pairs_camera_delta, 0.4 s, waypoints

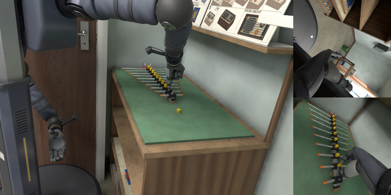R 105 -56 1074, -6 91 42, 27 -39 88, 3, tips 15 36 124, 15 61 125, 7 45 63, -10 42 56, -22 41 51. L -383 197 994, 11 -10 -99, -40 -92 5, 96, tips 15 12 123, 21 -106 124, 4 -106 125, -13 -107 122, -28 -104 102. Base. Camera 1217, 9 -92 -38

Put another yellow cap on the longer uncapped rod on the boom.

R: position x=-1 y=+7 z=+3 grip=-3 thumb thumb_x=+1 thumb_y=+10 thumb_z=-3 index index_x=+2 index_y=-9 index_z=-3 middle middle_x=+0 middle_y=+0 middle_z=+0 ring ring_x=+0 ring_y=-1 ring_z=+0 little little_x=+1 little_y=-1 little_z=+1 | L: position x=+0 y=+0 z=+0 | base forward=+0 left=+0 turn_left=+0.0
